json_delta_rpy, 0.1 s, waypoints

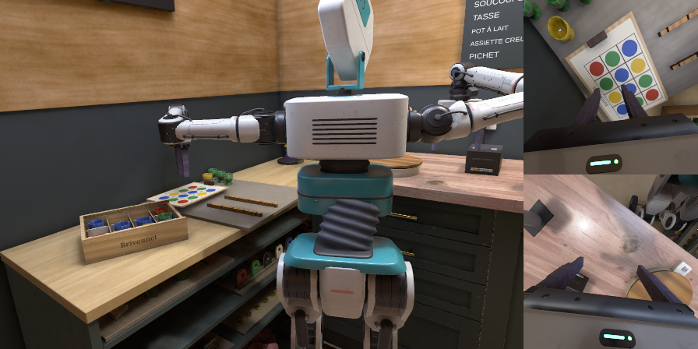R 337 -384 213, 0 0 -100, 0 100 0, 128. L 294 671 115, 0 1 -100, -67 -74 0, 50. Base. Camera -1006 -13 457, 94 24 -25, 24 -97 -5

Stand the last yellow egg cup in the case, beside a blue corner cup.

{"right": {"position": {"x": 0.1, "y": -0.5, "z": -0.1}}, "left": {"position": {"x": 49.2, "y": -8.9, "z": 3.0}, "rotation": {"roll": 2.0, "pitch": 1.8, "yaw": -11.0}, "grip": 0.47}}
